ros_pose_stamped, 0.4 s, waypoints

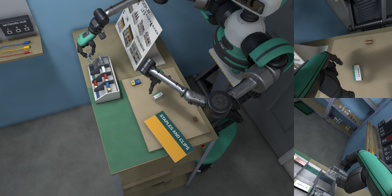R 716 -277 1012, -4 1 -100, 100 -5 -4, 19, tips 15 29 124, 24 63 125, 6 63 125, -10 42 56, -22 42 51. L 442 -6 954, 14 8 -99, 77 62 15, 53, tips 15 0 124, 15 -93 125, 6 -43 74, -10 -40 66, -21 -39 60. Base. Camera 756 674 1926, -21 -53 -82, -94 34 3
right_pose: {position: {x: 0.7157, y: -0.2766, z: 1.0125}, orientation: {x: -0.723, y: -0.690, z: 0.013, w: 0.018}}
right_gripper: {position: 0.0185}
right_thumb: {thumb_x: 0.0154, thumb_y: 0.0293, thumb_z: 0.1240}
right_index: {index_x: 0.0237, index_y: 0.0629, index_z: 0.1252}
right_middle: {middle_x: 0.0060, middle_y: 0.0627, middle_z: 0.1252}
right_ring: {ring_x: -0.0097, ring_y: 0.0422, ring_z: 0.0563}
right_little: {little_x: -0.0220, little_y: 0.0421, little_z: 0.0509}
left_pose: {position: {x: 0.4416, y: -0.0064, z: 0.9543}, orientation: {x: 0.430, y: 0.900, z: 0.065, w: 0.045}}
left_gripper: {position: 0.0529}
left_thumb: {thumb_x: 0.0154, thumb_y: -0.0005, thumb_z: 0.1244}
left_index: {index_x: 0.0153, index_y: -0.0934, index_z: 0.1255}
left_middle: {middle_x: 0.0063, middle_y: -0.0435, middle_z: 0.0744}
left_ring: {ring_x: -0.0099, ring_y: -0.0402, ring_z: 0.0662}
left_little: {little_x: -0.0211, little_y: -0.0393, little_z: 0.0597}
base: {forward: 0.0000, left: 0.0000, turn_left: 0.000}

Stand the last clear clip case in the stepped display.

right_pose: {position: {x: 0.7193, y: -0.2789, z: 0.9897}, orientation: {x: -0.724, y: -0.689, z: 0.013, w: 0.016}}
right_gripper: {position: 0.0036}
right_thumb: {thumb_x: 0.0165, thumb_y: 0.0404, thumb_z: 0.1204}
right_index: {index_x: 0.0228, index_y: 0.0569, index_z: 0.1235}
right_middle: {middle_x: 0.0063, middle_y: 0.0564, middle_z: 0.1232}
right_ring: {ring_x: -0.0097, ring_y: 0.0423, ring_z: 0.0562}
right_little: {little_x: -0.0217, little_y: 0.0421, little_z: 0.0508}
left_pose: {position: {x: 0.4293, y: 0.0019, z: 0.9380}, orientation: {x: 0.597, y: 0.802, z: 0.007, w: 0.001}}
left_gripper: {position: 0.0534}
left_thumb: {thumb_x: 0.0155, thumb_y: -0.0003, thumb_z: 0.1243}
left_index: {index_x: 0.0153, index_y: -0.0935, index_z: 0.1255}
left_middle: {middle_x: 0.0063, middle_y: -0.0435, middle_z: 0.0745}
left_ring: {ring_x: -0.0099, ring_y: -0.0402, ring_z: 0.0656}
left_little: {little_x: -0.0217, little_y: -0.0394, little_z: 0.0592}
base: {forward: 0.0000, left: -0.0002, turn_left: 0.000}
